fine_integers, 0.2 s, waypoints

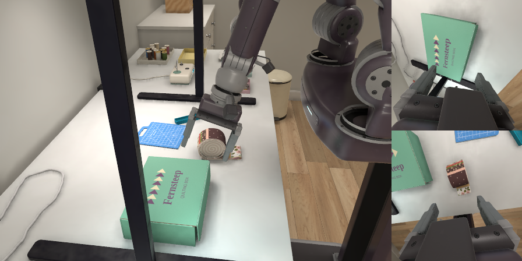R 340 -83 926, 9 8 -99, -4 -100 -8, 94. L 392 137 921, 31 19 -93, -95 4 -31, 94. Camera 318 764 1362, 13 -84 -53, -99 -14 -2
34000,-8292,92584,-30543,631,-1424,9400,39243,13747,92146,-19579,19721,-1187,9400

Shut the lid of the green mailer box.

done
